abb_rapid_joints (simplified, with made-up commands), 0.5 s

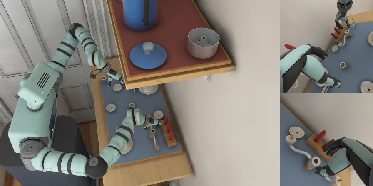R joints 105 45 -78 84 92 -75 80, 642 -42 113, -3 7 -100, 98 18 -2, 45, tips 13 11 105, 20 68 106, 5 69 105. L joints 129 84 -86 127 114 -83 86, 466 166 233, 0 0 -100, -97 23 0, 70, tips 12 2 105, 20 -80 106, 6 -81 105. Torso joints 166. Base. Camera 571 -737 1273, 1 63 -78, 100 -5 -3
T_ROB_R: MoveAbsJ [104.9,45.3,-78.3,84.3,92.2,-74.9,80.1], v10, fine, tool0;
T_ROB_R: g_MoveTo 45.0;
T_ROB_R: Set_thumb [12.8,10.9,104.7];
T_ROB_R: Set_index [20.0,68.5,105.5];
T_ROB_R: Set_middle [5.5,68.5,105.2];
T_ROB_L: MoveAbsJ [128.6,84.3,-85.6,127.3,114.4,-83.4,85.5], v10, fine, tool0;
T_ROB_L: g_MoveTo 69.9;
T_ROB_L: Set_thumb [12.5,2.0,104.5];
T_ROB_L: Set_index [20.3,-80.4,105.7];
T_ROB_L: Set_middle [5.8,-80.7,105.4];
Set_torso [166.0];
Set_base [0.0,0.0,0.0];

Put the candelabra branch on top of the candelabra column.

T_ROB_R: MoveAbsJ [105.5,42.1,-80.7,82.5,89.1,-77.3,83.4], v40, fine, tool0;
T_ROB_R: g_MoveTo 46.0;
T_ROB_R: Set_thumb [12.9,9.5,104.7];
T_ROB_R: Set_index [20.0,68.2,105.5];
T_ROB_R: Set_middle [5.5,68.7,105.2];
T_ROB_L: MoveAbsJ [128.6,84.3,-85.6,127.3,114.4,-83.4,85.6], v10, fine, tool0;
T_ROB_L: g_MoveTo 69.6;
T_ROB_L: Set_thumb [12.7,1.6,104.3];
T_ROB_L: Set_index [20.3,-80.6,105.6];
T_ROB_L: Set_middle [5.8,-80.9,105.4];
Set_base [0.0,-0.1,0.0];
